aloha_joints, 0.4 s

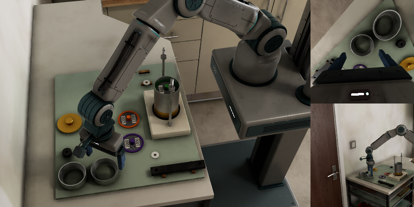R joints -13 47 19 82 -17 54 -17, 600 253 79, -1 0 -100, 80 -60 -1, 96. Torso joints 610. Base. Camera 580 893 1059, -13 -63 -76, -98 19 0
[-0.227, 0.822, 0.333, 1.440, -0.296, 0.937, -0.291, 0.88, 0.610, 0.000, 0.000, 0.000]

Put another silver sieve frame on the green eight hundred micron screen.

[-0.245, 0.857, 0.328, 1.392, -0.301, 0.942, -0.285, 0.88, 0.610, 0.000, 0.000, 0.000]
